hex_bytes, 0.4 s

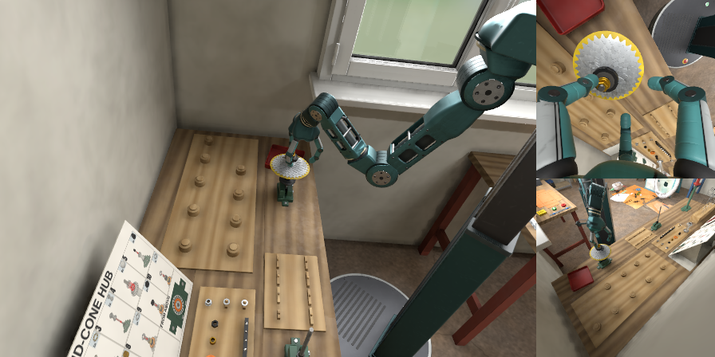R 179 702 922, 0 100 0, 38 0 -93, 79, tips 0 -53 153, 39 23 152, -40 23 152. Base. Camera 914, 7 66 75, 99 -11 0

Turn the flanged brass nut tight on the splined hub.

85F87080880080080094380084D7F0800800800800800800800800800
